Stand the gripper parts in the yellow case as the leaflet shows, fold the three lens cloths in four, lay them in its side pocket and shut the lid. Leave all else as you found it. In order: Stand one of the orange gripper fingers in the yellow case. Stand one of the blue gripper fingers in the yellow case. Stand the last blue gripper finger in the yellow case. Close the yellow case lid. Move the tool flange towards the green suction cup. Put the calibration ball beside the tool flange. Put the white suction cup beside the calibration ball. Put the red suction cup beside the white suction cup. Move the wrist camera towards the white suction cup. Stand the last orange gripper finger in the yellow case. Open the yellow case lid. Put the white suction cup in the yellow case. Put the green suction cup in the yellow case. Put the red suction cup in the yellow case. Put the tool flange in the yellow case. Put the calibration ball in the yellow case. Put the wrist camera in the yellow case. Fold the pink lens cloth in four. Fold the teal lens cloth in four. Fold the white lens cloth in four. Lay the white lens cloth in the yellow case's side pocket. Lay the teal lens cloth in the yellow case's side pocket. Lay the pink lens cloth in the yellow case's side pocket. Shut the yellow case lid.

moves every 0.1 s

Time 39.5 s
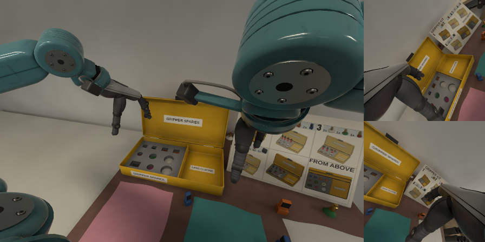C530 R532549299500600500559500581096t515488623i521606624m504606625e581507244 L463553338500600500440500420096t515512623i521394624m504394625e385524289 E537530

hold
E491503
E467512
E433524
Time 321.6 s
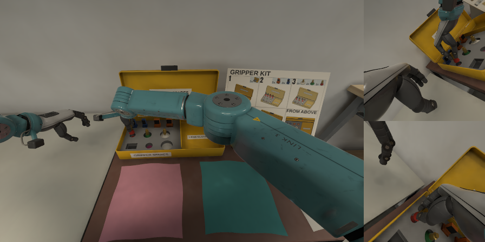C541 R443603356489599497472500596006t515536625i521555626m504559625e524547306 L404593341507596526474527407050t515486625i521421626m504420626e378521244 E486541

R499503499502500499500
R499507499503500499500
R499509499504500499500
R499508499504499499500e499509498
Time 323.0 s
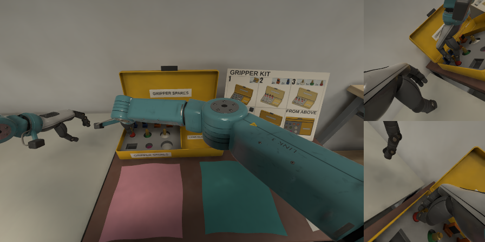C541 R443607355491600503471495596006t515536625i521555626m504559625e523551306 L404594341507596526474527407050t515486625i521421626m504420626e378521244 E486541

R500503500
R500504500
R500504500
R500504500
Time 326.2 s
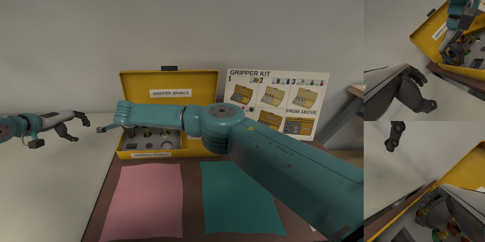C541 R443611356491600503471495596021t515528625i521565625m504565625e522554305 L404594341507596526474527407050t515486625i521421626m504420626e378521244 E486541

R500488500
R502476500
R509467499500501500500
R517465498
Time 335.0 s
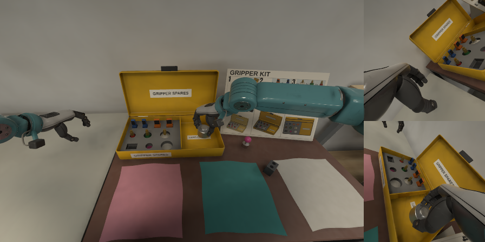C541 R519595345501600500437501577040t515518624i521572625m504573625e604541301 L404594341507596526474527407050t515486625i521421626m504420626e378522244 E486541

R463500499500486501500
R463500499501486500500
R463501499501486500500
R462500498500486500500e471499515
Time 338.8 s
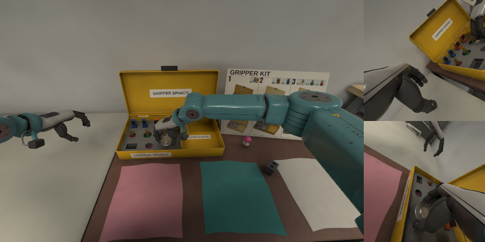C541 R483609342499600500408499538040t515518624i521572625m504573625e575550313 L404594341507596526474527407050t515486625i521421626m504420626e378521244 E486541

R500504500
R500504500
R500503500
R500504500
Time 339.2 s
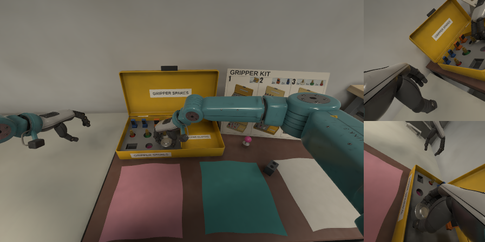C541 R483611342499600500408499538040t515518624i521572625m504573625e575551313 L404594341507596526474527407050t515486625i521421626m504420626e378521244 E486541

R500504500
R500503500
hold
R500501500
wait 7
R500500500
hold
hold
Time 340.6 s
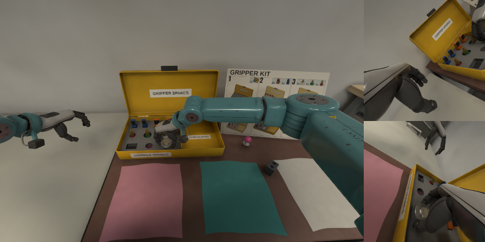C541 R483612342499600500408499538040t515518624i521572625m504573625e575552313 L404594341507596526474527407050t515486625i521421626m504420626e378521244 E486541

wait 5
Rt502527493i499483496m501490497
Rt501511499i499493499m501496499
Rt500499500i500501500m500501500
Rt500499500i500501500
Rt500499500i500502500m500502500
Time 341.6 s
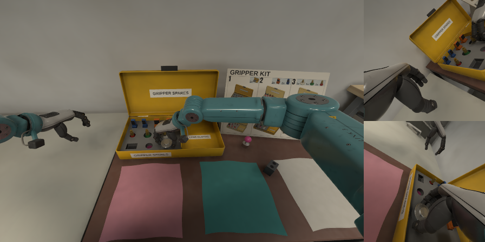C541 R483612342499600500408499538044t515515625i521574625m504574626e575552313 L404594341507596526474527407050t515486625i521421626m504420626e378521244 E486541

Rt500498500i500502500m500502500
Rt500496500i500505500m500506500
Rt500494500i500506500m500508500
Rt500496500i500505500m500506500
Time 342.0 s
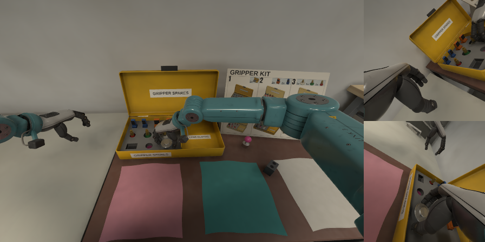C541 R483612342499600500408499538055t515511625i521580626m504581626e575552313 L404594341507596526474527407050t515486625i521421626m504420626e378521244 E486541

Rt500499500
Rt500501500
hold
Rt500501500
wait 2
R500489500
R501477500
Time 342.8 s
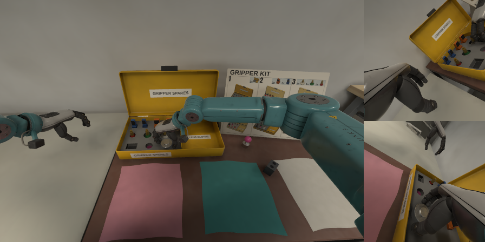C541 R483611342499600500408499538056t515511625i521582626m504582626e575551313 L404594341507596526474527407050t515486625i521421626m504420626e378521244 E486541

R509467501500503500500
R518464501500506500500m500499500
R531472502500510500500
R541483502499514499500e535487489
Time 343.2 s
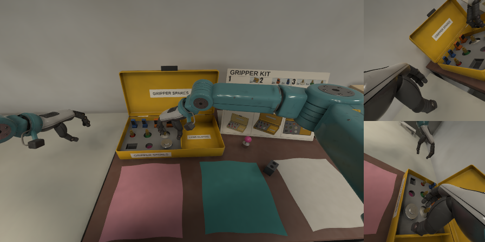C541 R491597342499600500411499546055t515511625i521582626m504582626e583545312 L404594341507596526474527407050t515486625i521421626m504420626e378521244 E486541

R544492502499516500500e536491486
R544497502500517500500t500503500i500497500m500497500
R544500502500517499500t500505500i500496500m500496500
R543501502500517499500t501500500i500499500m500499500
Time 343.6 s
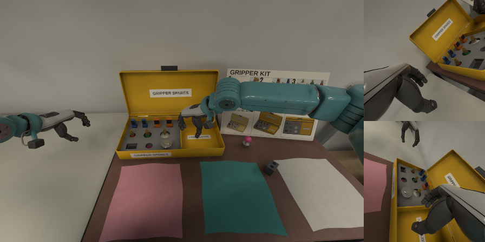C541 R510595343499600500425499567051t515514625i521579626m504579626e598543305 L404593341507596526474527407050t515486625i521421626m504420626e378521244 E486541

R543501502499517500500t501508499i500495499m500497499
R543500502499517500500t500502500i500498500m500499500
R543499502500517499500t500506500i500496500m500497500
R543500502500517499500t500499500i500501500m500500501
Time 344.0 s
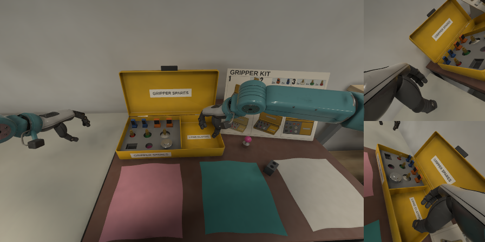C541 R528595344499600500445500583043t515518624i521576625m504577625e610543296 L404594341507596526474527407050t515486625i521421626m504420626e378521244 E486541

R544501502500517499500m500501500e523495477
R544501502500517499500i500502500m500501500
R543499502500517500500
R543500502499517500500t500499500
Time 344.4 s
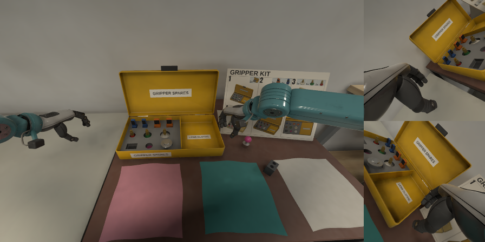C541 R547595345499600500468500595045t515517624i521577625m504578626e620542286 L404594341507596526474527407050t515486625i521421626m504420626e378521244 E486541

R544502503500517499500
R545504503500516499500
R540508502500514500500
R533513501500511500500
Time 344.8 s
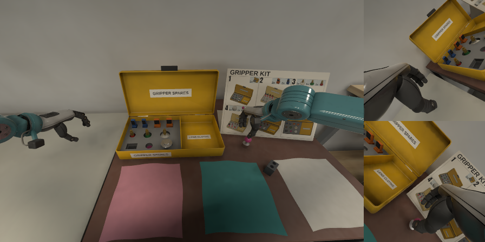C541 R565597346499600500490500600046t515516624i521577625m504578626e626542276 L404594341507596526474527407050t515486625i521421626m504420626e378521244 E486541

R519517501
R506518500
R500512500
hold
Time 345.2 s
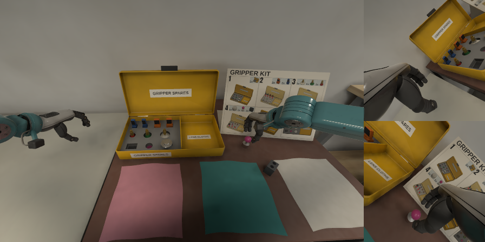C541 R570603346500600500495500600046t515516624i521577625m504578626e627543274 L404594341507596526474527407050t515486625i521421626m504420626e378521244 E486541

hold
hold
hold
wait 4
R500509501500501500500
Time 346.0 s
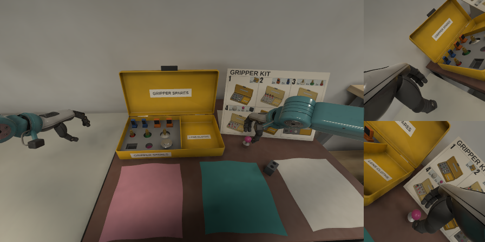C541 R570604347500600500495500600046t515516624i521577625m504578626e627543275 L404594341507596526474527407050t515486625i521421626m504420626e378521244 E486541

R500519502
R500523502
R501523501
R501523500
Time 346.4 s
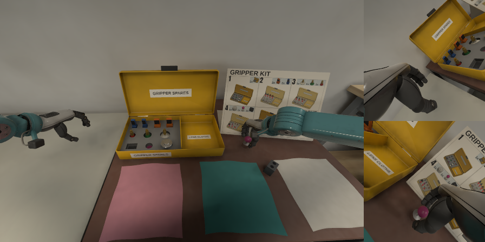C541 R570613347500600500496500600046t515516624i521577625m504578626e626545276 L404594341507596526474527407050t515486625i521421626m504420626e378521244 E486541

R500521500
R500513500
hold
hold
hold
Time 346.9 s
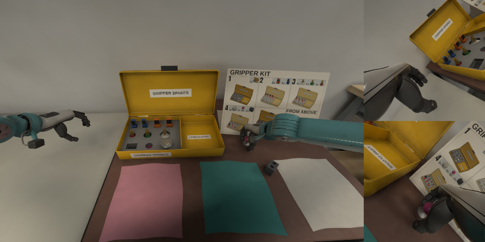C541 R570618347500600500496500600046t515516624i521577625m504578626e625546278 L404593341507596526474527407050t515486625i521421626m504420626e378521244 E486541

Rt500505500i500495500m500495500
hold
Rt500505500i500495500m500495500
Rt500504500i500496500m500494500
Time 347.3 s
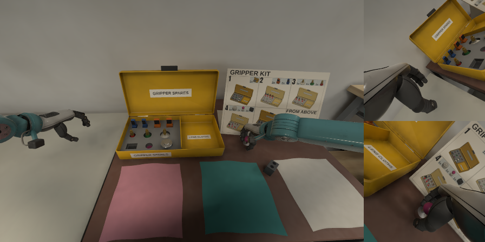C541 R570618347500600500496500600035t515521624i521572625m504572626e625546277 L404594341507596526474527407050t515486625i521421626m504420626e378521244 E486541

Rt500503500i500496500m500494500
Rt500504500i500496500m500494500
Rt500504500i500495500m500494500
Rt500504500i500496500m500494500
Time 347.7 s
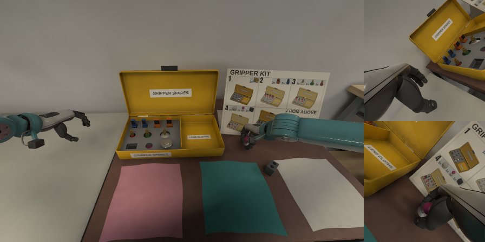C541 R570618347500600500496500600025t516525624i521566625m504564626e625546277 L404594341507596526474527407050t515486625i521421626m504420626e378521244 E486541

Rt499504500i500495500m500494500
Rt499499500i500498500m500499500
Rt500509497i500495498m500497498
Rt502520494i499490496m500494497
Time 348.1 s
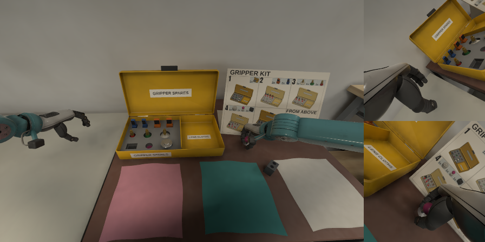C541 R570618347500600500496500600021t515527624i521564625m504562625e625546277 L404594341507596526474527407050t515486625i521421626m504420626e378521244 E486541

Rt503527491i499485495m501492496
Ri499485495m501492496
Rt502521494i499486496m501492497
Rt502520494m500492497
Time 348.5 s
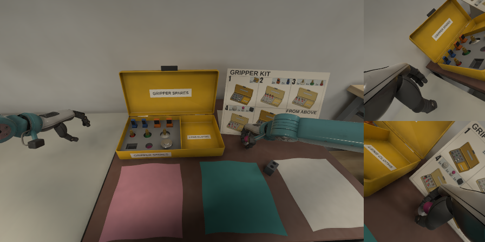C541 R570618347500600500496500600020t516528624i521564625m504562625e625546277 L404594341507596526474527407050t515486625i521421626m504420626e378521244 E486541

hold
hold
hold
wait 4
R500490500
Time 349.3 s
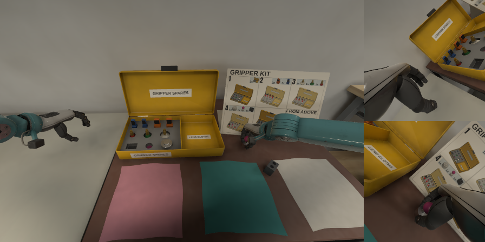C541 R570618347500600500496500600019t516528624i521564625m504561625e625546277 L404594341507596526474527407050t515486625i521421626m504420626e378521244 E486541

R499478500t501517495i500489496m501494497
R494468500500499499500
R488465500500498499500m501494498
R478468499500496500500e495493509
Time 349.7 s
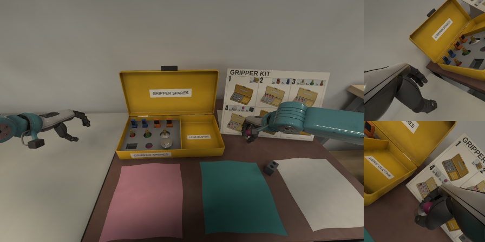C541 R568606347501600500495500600020t516528624i522564625m504562625e625544277 L404594341507596526474527407050t515486625i521421626m504420626e378521244 E486541

R468474498499494500500e491494516
R463480499499493500500e488494521
R460486498500492500500
R459491498500492500500
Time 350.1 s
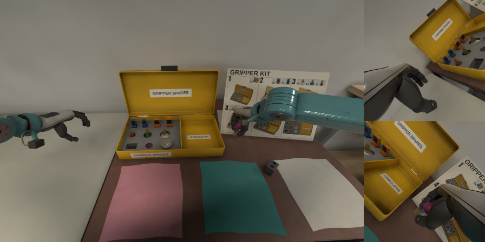C541 R553597346501600500484500599020t516528624i522564625m504562626e620542285 L404593341507596526474527407050t515486625i521421626m504420626e378521244 E486541

R458496498500492500500
R458499498500492501500
R458500498500492501500
R458500498500492500500
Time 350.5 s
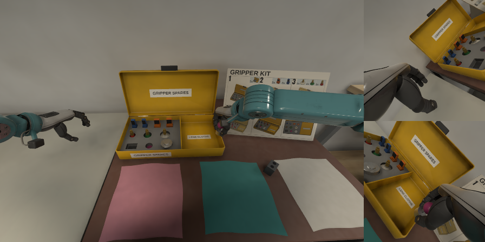C541 R535596345500600500473500596020t516528624i522564625m504562626e611542296 L404593341507596526474527407050t515486625i521421626m504420626e378521244 E486541

R458500498500492500500
R458500498500492500500e472500521
R458500498500492501500e469498520
R458499498501492501500
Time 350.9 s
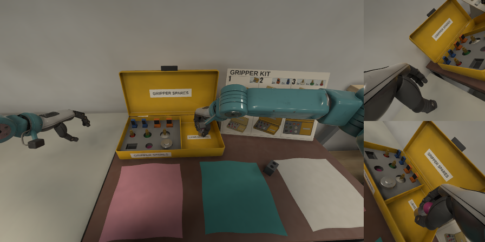C541 R517596344500600500462501592020t516528624i522564625m504562626e598543305 L404594341507596526474527407050t515486625i521421626m504420626e378521244 E486541

R458499498501492500500
R458500497500492500500
R458500497500492500500
R458500498500492501500
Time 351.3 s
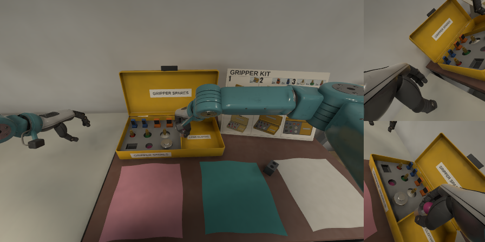C541 R499596343501600500451500587020t516528624i522564625m504562626e584544312 L404594341507596526474527407050t515486625i521421626m504420626e378521244 E486541

R457499498500492501500e465499510
R458500498500491500500e464498508
R458500498501491500500t502518495i499488497m500493497e464499506
R459505497501492501500t502521494i499487496m500492497e465503504
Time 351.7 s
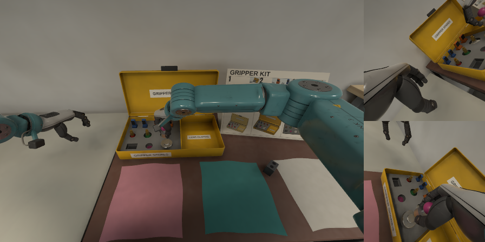C541 R481596342501600500440501580020t516528624i522564625m504562626e569544315 L404594341507596526474527407050t515486625i521421626m504420626e378521244 E486541

R461510497500493501500t502523492i499485495m500491496
R466515498500494500500t503524491i499484494
R473518499500495500500
R484518499
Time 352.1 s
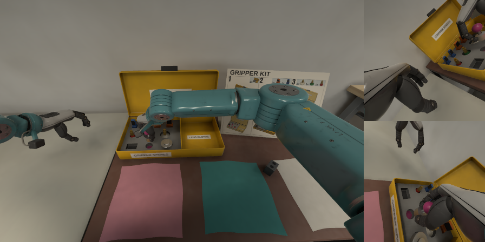C541 R466602341501600500433501574019t516529624i522564625m504561625e555547315 L404594341507596526474527407050t515486625i521421626m504420626e378521244 E486541

R495516500501499501500
R500510500t502520494i498485495m501493497
Rt501516495i498488496m501494497
hold
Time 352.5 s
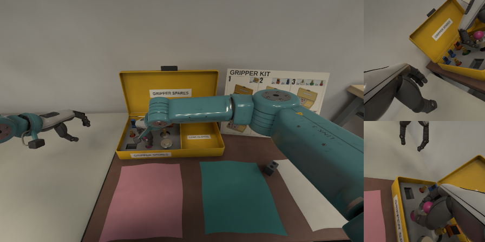C541 R465607341500600500433500574019t516528624i521564625m504561625e554550315 L404594341507596526474527407050t515486625i521421626m504420626e378521244 E486541

Rm501494498
hold
hold
hold
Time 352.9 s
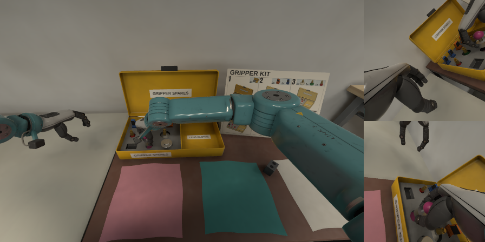C541 R465607341500600500433500574019t516528624i521564625m504561625e554550315 L404594341507596526474527407050t515486625i521421626m504420626e378521244 E486541

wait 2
R500503500499500500500
R501507500499500501500
R501508500
R501508500499500501500
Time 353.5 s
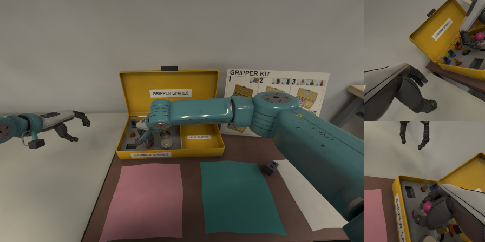C541 R465609341499600499433500574019t516528624i521564625m504561625e555552315 L404594341507596526474527407050t515486625i521421626m504420626e378521244 E486541

hold
hold
hold
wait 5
R500501500
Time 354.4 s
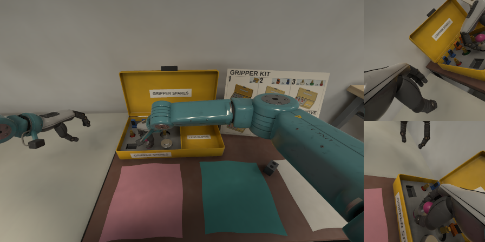C541 R465610341499600499433500574019t516528624i521564625m504561625e555553315 L404594341507596526474527407050t515486625i521421626m504420626e378521244 E486541

R500502501t500516495
R500502501
R500502500
R500503500
